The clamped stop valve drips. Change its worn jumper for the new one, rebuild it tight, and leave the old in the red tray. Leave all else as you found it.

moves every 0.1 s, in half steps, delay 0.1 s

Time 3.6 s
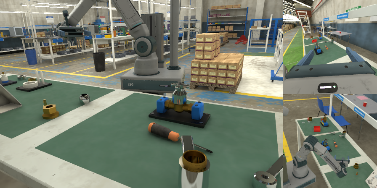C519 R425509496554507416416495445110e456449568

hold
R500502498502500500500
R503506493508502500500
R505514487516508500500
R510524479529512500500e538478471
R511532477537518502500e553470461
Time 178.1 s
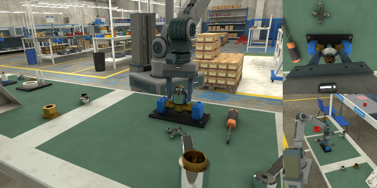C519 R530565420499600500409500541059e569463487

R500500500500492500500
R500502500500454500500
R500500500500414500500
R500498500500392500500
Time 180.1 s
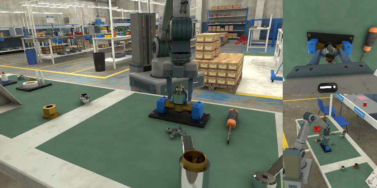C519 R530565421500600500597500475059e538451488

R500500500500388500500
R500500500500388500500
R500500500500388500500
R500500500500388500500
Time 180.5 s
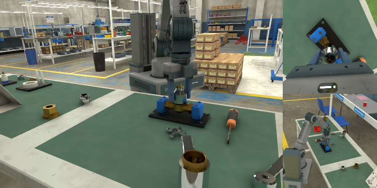C519 R530565420500600500579500561059e530451488

R500500500500388500500
R500500500500388500500
R500500500500388500500
R500500502500388500500
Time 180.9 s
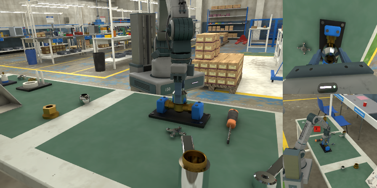C519 R530565420500600500511500599059e524451488

R500500500500388500500
R500500500500388500500
R500498500500396500500
R500498500500434500500
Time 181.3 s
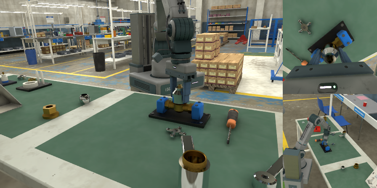C519 R530565421500600500437500578059e518452488

R500500500500474500500
hold
hold
R500500500500500500460
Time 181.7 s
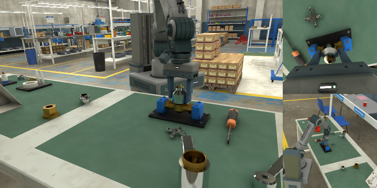C519 R530565421500600500422500563059e517452488

R500500500500500500460
R500500500500500500460
R500500500500500500490
R500500500500508500490
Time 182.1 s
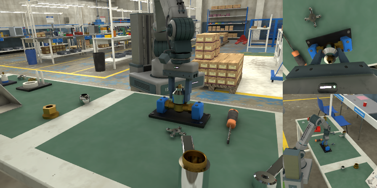C519 R530565421500600500422500563050e517452488

R500500500500544500490
R500500500500586500500
R500500500500608500500
R502500500500612500500
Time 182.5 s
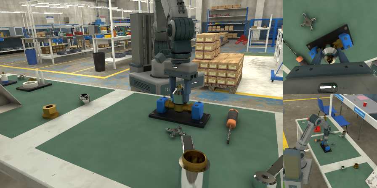C519 R530565421500600500453500588050e521451488

R502500500500610500500
R502500500500610500500
R502500500500612500500
R500500500500612500500
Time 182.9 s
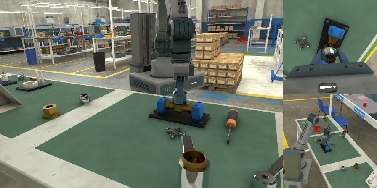C519 R530565421500600500530500595050e527451488

R500500498500612500500
R500500498500612500500
R500500498500612500500
R500500498500612500500
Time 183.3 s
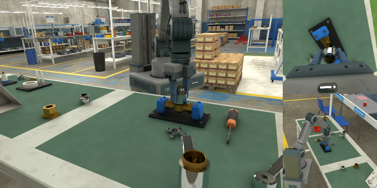C519 R530565421500600500590500545050e533451488

R500500498500612500500
R500500498500612500500
R500500498500612500500
R500500498500612500500
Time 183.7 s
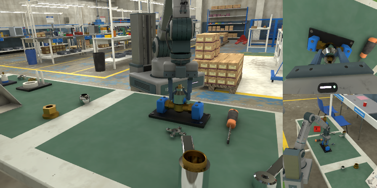C519 R530565421500600500594500467050e539451488

R500500498500612500500
R498500499500612500500
R498500499500612500500
R498500499500610500500
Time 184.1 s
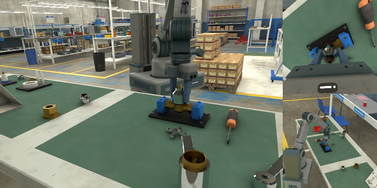C519 R530566421500600500551500414050e544452488

R498500499500610500500
R498500499500612500500
R498500499500612500500
R498500500500612500500
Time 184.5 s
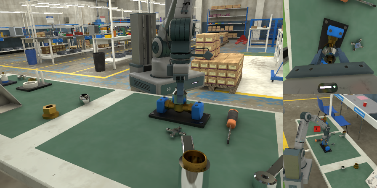C519 R531566421500600500475500403050e551454488

R498500500500612502500
R498500500500612502500
R496500501500612500500
R496500501500608500500
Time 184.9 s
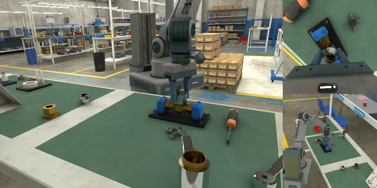C519 R530566420500600500409500460050e561458487

R498500500500594502500
R498500500500576502500
R498500500500562500500
R498500500500550500500
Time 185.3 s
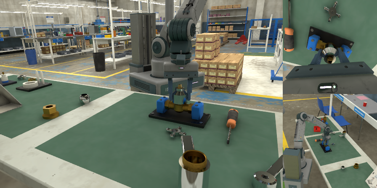C519 R530566420500600500402500518051e567461487

R498500500500532500500
hold
hold
R498500499500506502513
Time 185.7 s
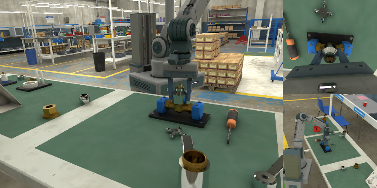C519 R530565421500600500406500534050e568462487

hold
R500502500
hold
R500496500500498500500
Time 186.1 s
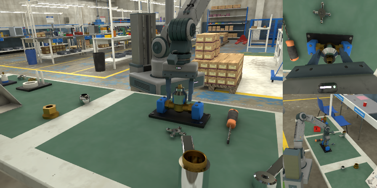C519 R530566421499600500407499536063e569463486

R500472500500480500500
R500444500500460498500
R499418496500438498500
R497410486500424500500
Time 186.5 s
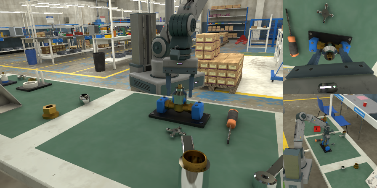C519 R530558421500600500402500518063e564457491

R493424469500414500500
R487448454500408500500
R485486442500404500500
R484518440500402500500
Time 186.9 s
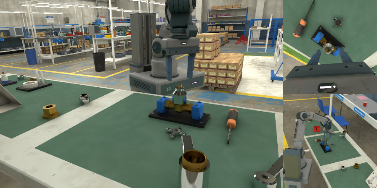C519 R528544413500600500410500457063e556455490

R486544438502402500500
R484556438500402500500
R484570440500404500500
R485580446500410500500
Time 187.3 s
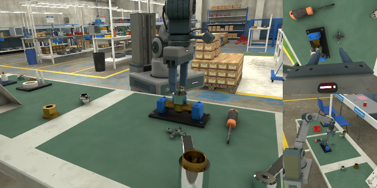C519 R525553401500600500459500409063e550463476

R490588455500426498500
R492588465500440498500
R494572475498456500500
R496552482498468500500
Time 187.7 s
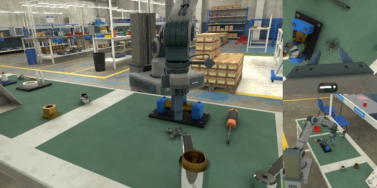C519 R523571392500600501509501400063e545473466

R498528492
R498510500500494500500
hold
hold
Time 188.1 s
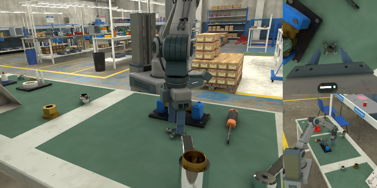C519 R522576390500600500519500402063e544475464

hold
R502514500500500500489
R502528500
R502534500
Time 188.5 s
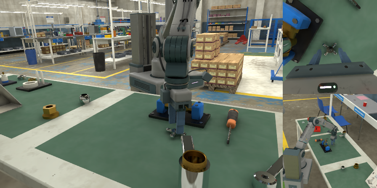C519 R523578390500600500519500402052e544475464

R500524500
R500514502
hold
R500500500
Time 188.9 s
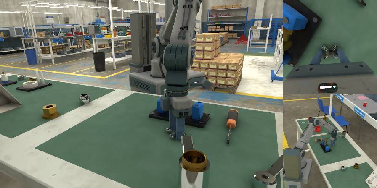C519 R523582390500600500519500402052e544477462

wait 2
R500500500500500500460
R500500500500500500460
R500500500500500500463
hold
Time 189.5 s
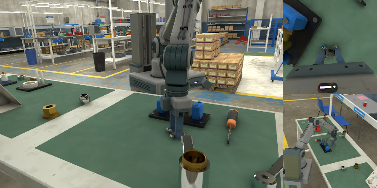C519 R523582390500600500519500402032e544477462

R500482500500496500500
R500452502500490498500
R505422511498472499500
R509404529500450500500
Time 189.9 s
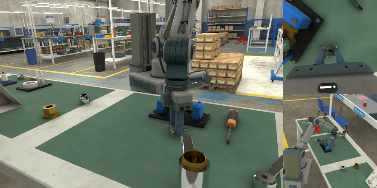C519 R523574391500600500528500404032e543472465

R514402542500426500500
R517410554500410500500
R517422558500400500500
R520432559500396502500
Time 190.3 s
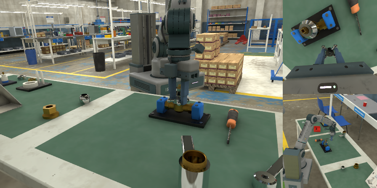C519 R526555401500600499578499437032e539458479

R520444559502394501500
R518456561502394501500
R517476556502404500500
R515498546500418500500
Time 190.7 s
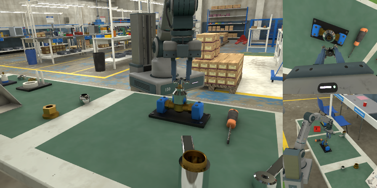C519 R530547412500600500600500498032e536450490

R509508531500442500500
R506506515500472500500
hold
hold
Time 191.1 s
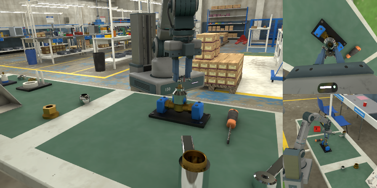C519 R531548418500600500595500532032e534447495

hold
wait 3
R496506509500494500500
R494510518500488500500
R493512516500488500500
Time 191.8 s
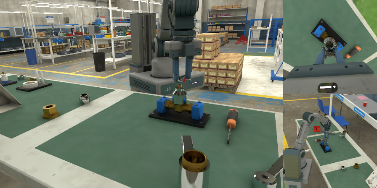C519 R531549419500600500594500534032e533447496

R494512512
R497514505500498500500
R499512502
R500508500
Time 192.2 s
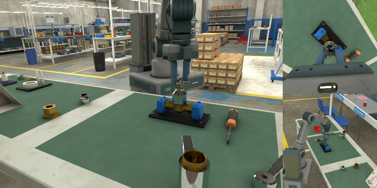C519 R530551421500600500593500538032e533447496

R500506500
hold
hold
hold
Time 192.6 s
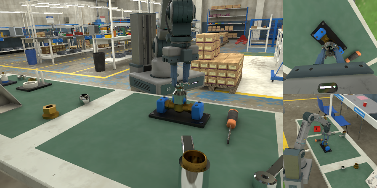C519 R530552421500600500593500538032e533447495

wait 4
R498498500
hold
hold
R496500499
hold
R496502499
R496506499
R498512500
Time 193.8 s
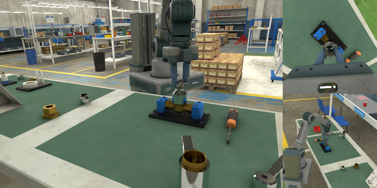C519 R530553421500600500593500538032e533447495

R498514500
R498510500
hold
R498504500
hold
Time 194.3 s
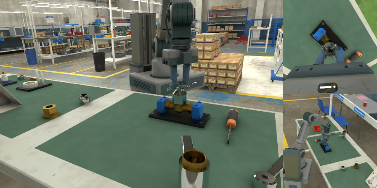C519 R530554421500600499593500538032e533447494

hold
R498504500500500500528
hold
hold
hold
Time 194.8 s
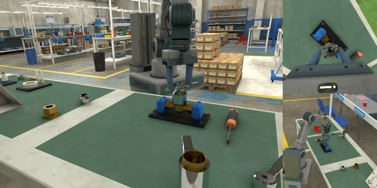C519 R530555421500600499593500538060e533448494

R502482501500496500500
R506452501499490502500
R522446499491470506500
R546470495481436515500
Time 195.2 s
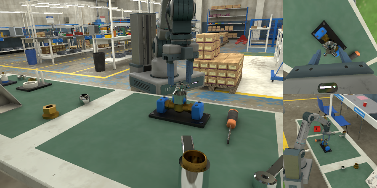C519 R531548421498600497589503546060e533445499

R564500493477410524500
R570518494474400531500
R570526494478400536500
R570528494481402541500
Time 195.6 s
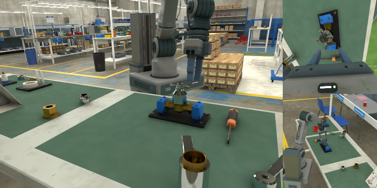C519 R545550419487596475537528588060e538443504

R572528494484406547500
R572528494485408553500
R570526494487410558500
R570526494490414564500
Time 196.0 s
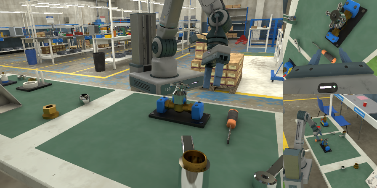C519 R558555418478587456472538588060e545444504

R569526494493420567500
R567528495493424569500
R556534495496438561500
R538540497498460544500
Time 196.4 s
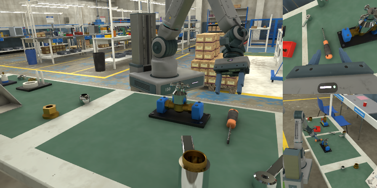C519 R573562417470571436414509551060e564451502

R520534497499480523500
R506518499500492508500
hold
hold
